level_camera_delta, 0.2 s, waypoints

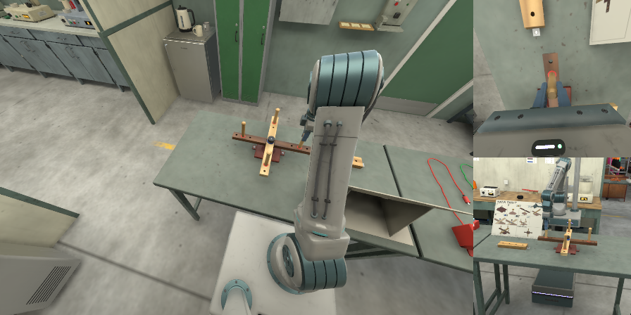R 327 566 519, 2 100 -1, -27 -1 -96, 18. Base. Camera 727, 0 82 57, 100 0 0

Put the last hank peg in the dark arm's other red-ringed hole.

R500496500500500500483 B500500500
